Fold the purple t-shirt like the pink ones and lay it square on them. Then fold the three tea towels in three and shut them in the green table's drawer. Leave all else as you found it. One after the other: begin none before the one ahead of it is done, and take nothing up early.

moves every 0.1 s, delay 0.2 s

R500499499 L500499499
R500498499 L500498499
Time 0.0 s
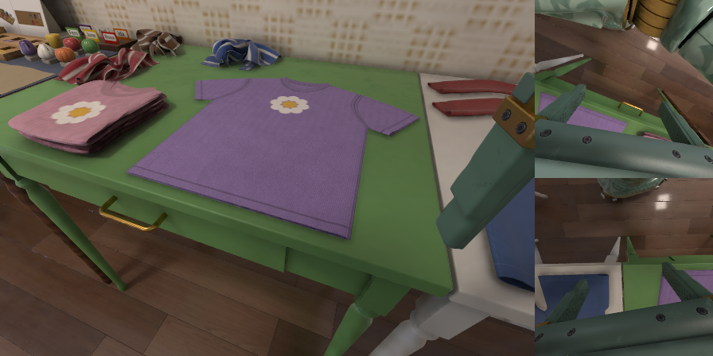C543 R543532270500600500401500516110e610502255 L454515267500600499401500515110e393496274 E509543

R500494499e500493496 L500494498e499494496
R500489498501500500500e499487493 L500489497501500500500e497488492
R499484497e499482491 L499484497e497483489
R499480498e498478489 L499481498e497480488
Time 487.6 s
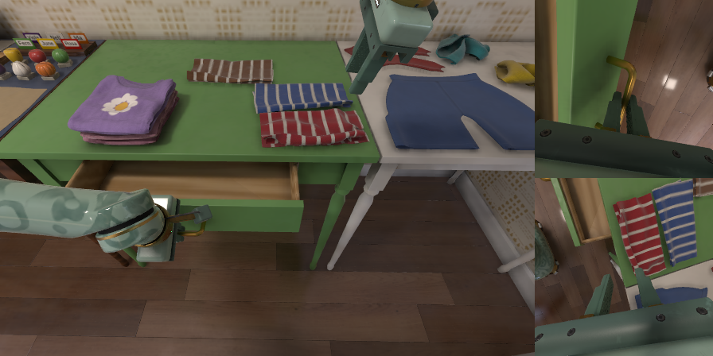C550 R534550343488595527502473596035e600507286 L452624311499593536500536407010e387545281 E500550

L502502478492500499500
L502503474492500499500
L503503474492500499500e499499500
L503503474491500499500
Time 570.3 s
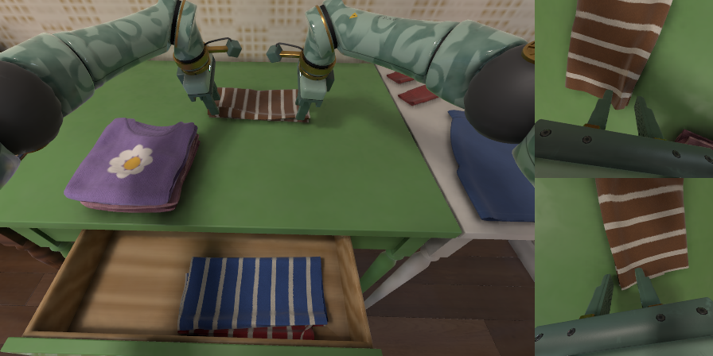C550 R520592381490595529502471596034e563532303 L466593386511595529501529404034e434536302 E500550

R500507502 L500508503
R500505501 L500505502
R500503501 L500502501
hold
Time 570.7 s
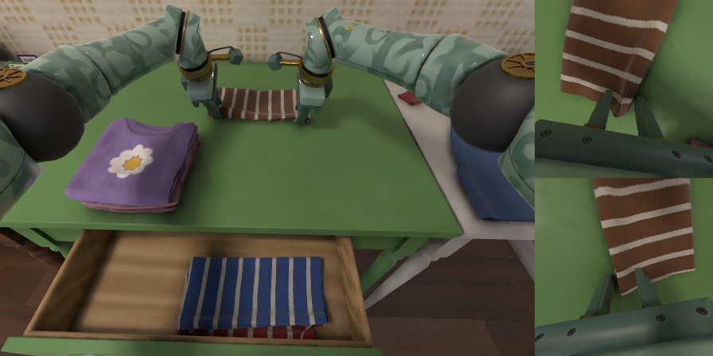C550 R520596382490595529502471596034e561535303 L466597387511595529501529404034e438539302 E500550

hold
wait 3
L501499500
hold
hold
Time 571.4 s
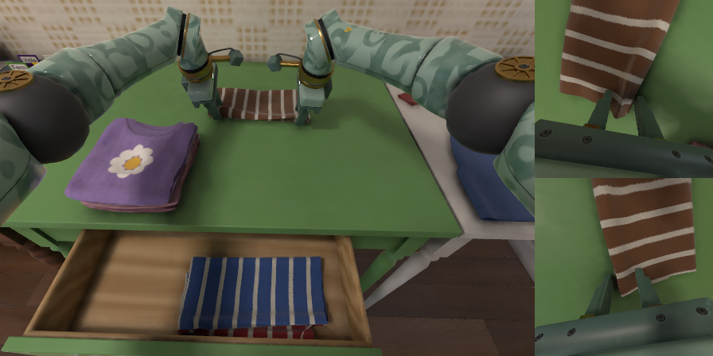C550 R520597383490595529502471596034e560536303 L466598388511595529501529404034e439539303 E500550

L500499499
hold
R500500500501500500492 L500499500500500500494
hold
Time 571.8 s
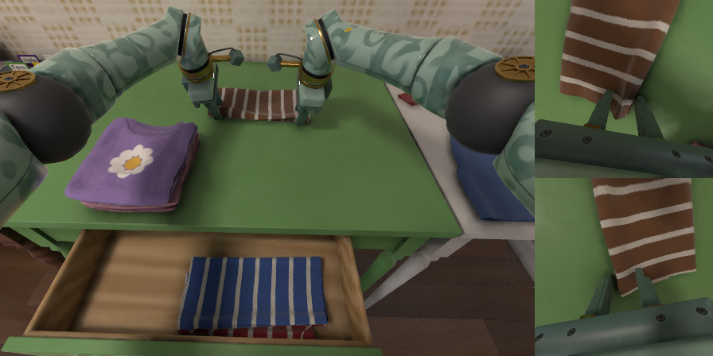C550 R520597383490595529502471596034e560536303 L467598388511595529501529404034e440539303 E500550

R500500500500500500500 L500499499
hold
R500499499500500500494 L499499499500500500493
hold
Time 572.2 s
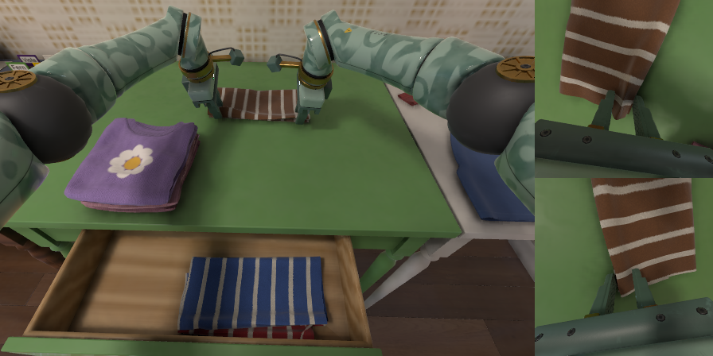C550 R520597383490595529502471596026e560536303 L467598388511595529501529404028e440539303 E500550

hold
hold
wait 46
R500499499500500500492 L500499500500500500492
hold
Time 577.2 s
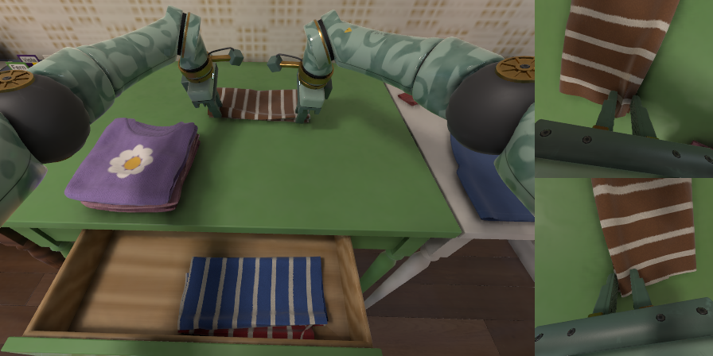C550 R520597383490595529502471596020e560536303 L466598388511595529501529404021e440539303 E500550

hold
R500499500 L500499499
R500499500500500500496 L500499499500500500495
hold
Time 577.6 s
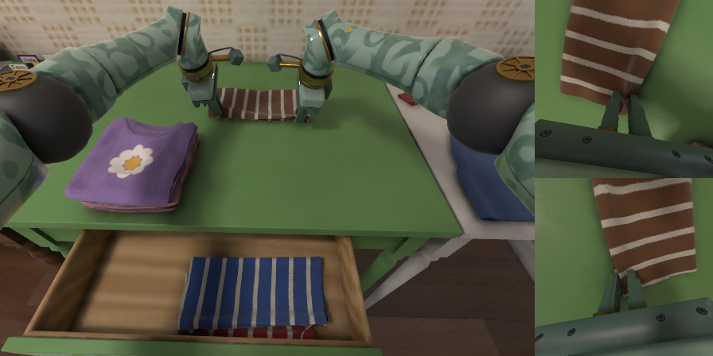C550 R520597383490595529502471596012e560536303 L466598388511595529501529404013e440539303 E500550

hold
hold
R500499499500500500494 L500499499501500500495
hold
L500499500500500500500
